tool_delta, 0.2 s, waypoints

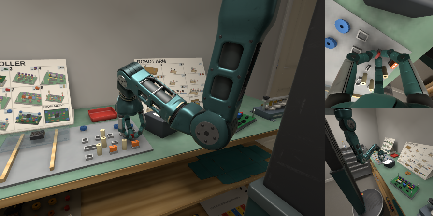R -103 332 579, 6 100 3, 45 0 -89, 12, tips 0 -15 152, 13 7 153, -11 6 153. Base. Camera 365, 1 36 93, 100 -3 0

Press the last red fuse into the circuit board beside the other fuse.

R499499500500500500496t500501500i497497500m503498499 B500500500
